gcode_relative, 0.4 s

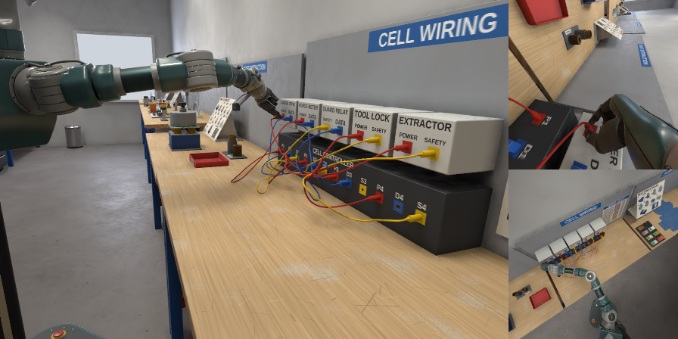R 767 -459 211, 49 -60 -63, 77 63 0, 2, tips 16 36 123, 17 61 126, 7 45 63, -10 43 56, -22 42 51. Base. Camera -466 -968 339, 87 43 -25, 45 -89 1

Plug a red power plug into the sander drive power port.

G91 G1 X0.0 Y0.1 Z0.3 A0.0 B0.0 C0.0 S13.5
M100 (thumb) -1.7 -8.6 0.7
M100 (index) -1.6 6.4 -0.8
M100 (middle) 0.0 -0.6 5.6
M100 (ring) 0.5 -1.2 4.0
M100 (little) -0.1 -0.9 3.0
